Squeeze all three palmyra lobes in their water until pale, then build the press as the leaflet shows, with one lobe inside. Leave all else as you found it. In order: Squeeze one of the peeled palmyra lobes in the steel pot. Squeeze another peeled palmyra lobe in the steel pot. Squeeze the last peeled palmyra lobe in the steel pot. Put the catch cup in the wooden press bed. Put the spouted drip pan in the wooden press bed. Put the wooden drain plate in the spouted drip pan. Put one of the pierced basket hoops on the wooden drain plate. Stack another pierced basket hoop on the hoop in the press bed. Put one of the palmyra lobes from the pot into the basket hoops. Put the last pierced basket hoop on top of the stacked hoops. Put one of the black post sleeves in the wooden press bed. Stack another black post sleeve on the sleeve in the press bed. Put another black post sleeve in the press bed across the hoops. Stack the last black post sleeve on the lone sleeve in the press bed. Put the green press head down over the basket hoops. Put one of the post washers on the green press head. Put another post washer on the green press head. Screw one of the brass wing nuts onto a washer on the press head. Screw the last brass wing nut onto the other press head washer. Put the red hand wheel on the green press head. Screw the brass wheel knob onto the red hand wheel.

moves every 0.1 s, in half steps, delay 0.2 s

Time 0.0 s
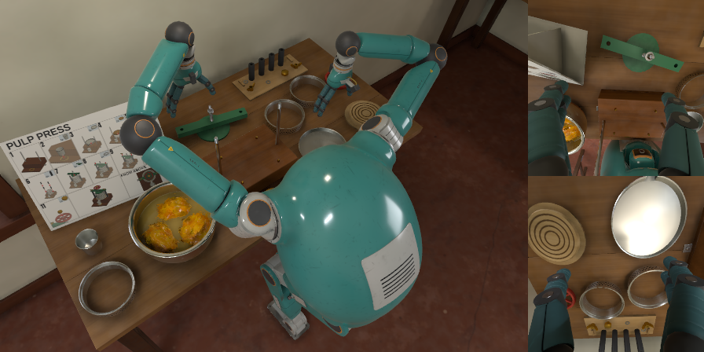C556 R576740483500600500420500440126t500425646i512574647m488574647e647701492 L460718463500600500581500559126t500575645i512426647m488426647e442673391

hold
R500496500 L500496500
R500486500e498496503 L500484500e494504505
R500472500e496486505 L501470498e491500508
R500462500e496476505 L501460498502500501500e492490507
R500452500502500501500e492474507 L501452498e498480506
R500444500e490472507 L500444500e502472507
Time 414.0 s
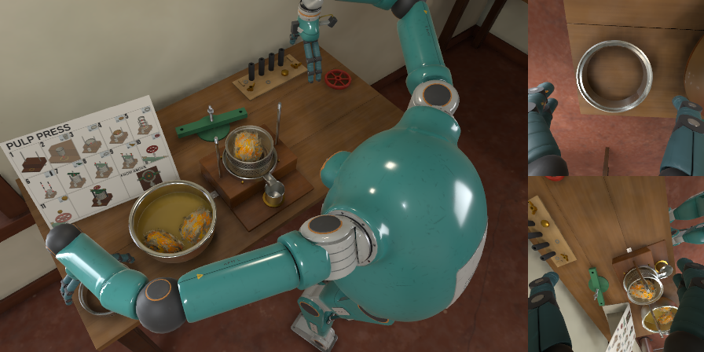C556 R543690476500600500532500405126t500412637i512587639m488587639e613653493 L406757335500600500581500558126t500587638i512413637m488412637e467676296

L500544500t500506497i500497499m500497499
L501534499m500494497
L499520496t500511494
L497506500t500505497
Lt500501499
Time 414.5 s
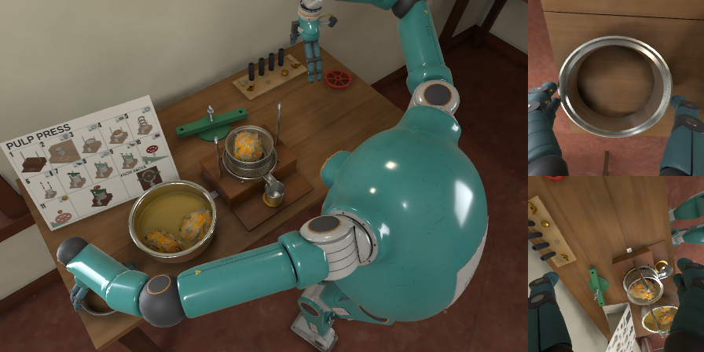C556 R543690476500600500532500405126t500412637i512587639m488587639e613653493 L406768335500600500581500558126t500588637i512413638m488413638e466681299

hold
Lt500499501
hold
Lt500496503i500505503m500504503
Lt500495504
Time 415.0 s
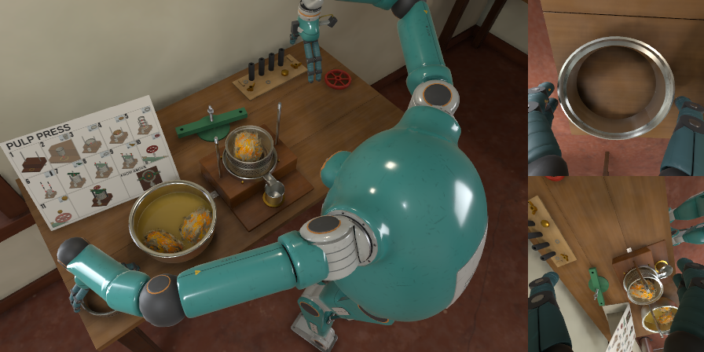C556 R543690476500600500532500405126t500412637i512587639m488587639e613653493 L406768335500600500581500558126t500589637i512412638m488412638e466682299

Lt500494504i500505503
Lt500495504i500504503m500504503
Lt500494504m500504503
Lt500499500i500503502m500504503
Lt500497501i500501500m500501500
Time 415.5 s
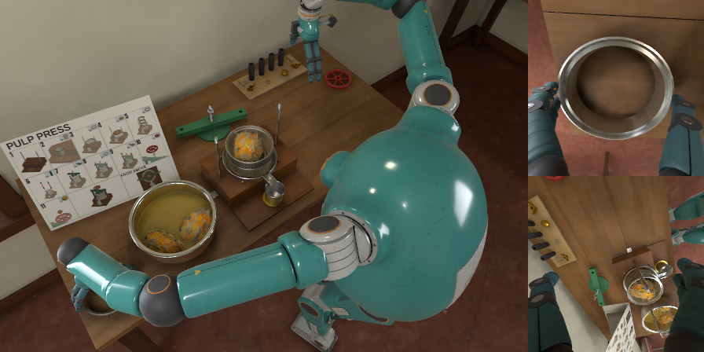C556 R543690476500600500532500405126t500412637i512587639m488587639e613653493 L406768335500600500581500558126t500584641i512417641m488417641e466681299

Lt500489504i500506503m500507503
Lt500480508i500512505m500514505
Lt500475509i500518507m500519507
hold
Lm500519507
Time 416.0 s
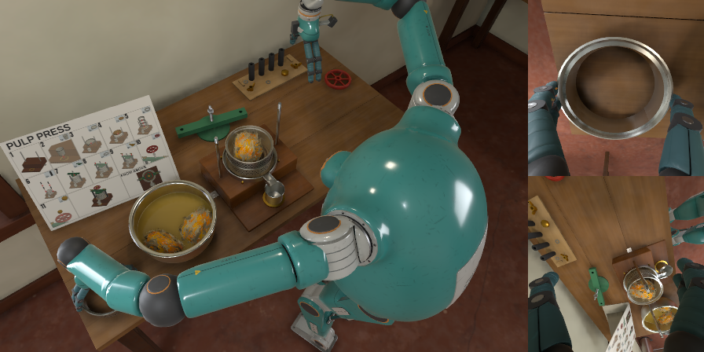C556 R543690476500600500532500405126t500412637i512587639m488587639e613653493 L406768335499600500581500558126t500580642i512419642m488418642e466681299

hold
hold
L501478501
L501448504500498500500
L500414514500496500500
